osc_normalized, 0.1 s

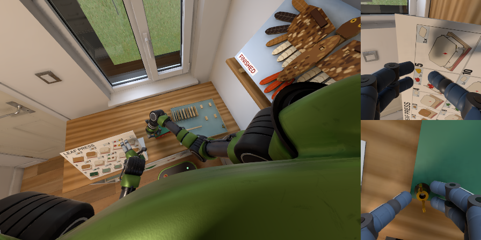R 440 61 875, 0 -1 -100, 39 -92 1, 24, tips 0 -21 145, 12 20 147, -12 20 147. L 365 229 1050, 87 33 -37, -39 0 -92, 18, tips 0 18 146, 12 -17 146, -12 -17 147. Base. Head -20 64. Camera 90 -19 1771, 40 -15 -90, -34 -94 0

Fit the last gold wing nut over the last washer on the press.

[0.014, -0.021, 0.086, 0.006, -0.002, 0.055, 0.62, 0.000, 0.000, 0.000, 0.000, 0.000, 0.000, 0.000, 0.000, 0.000, 0.000, 0.000, 0.000, 0.000, 0.000, 0.000, 0.72, 0.000, 0.000, 0.000, 0.000, 0.000, 0.000, 0.000, 0.000, 0.000, 0.000, 0.000, 0.000, 0.000, 0.000]
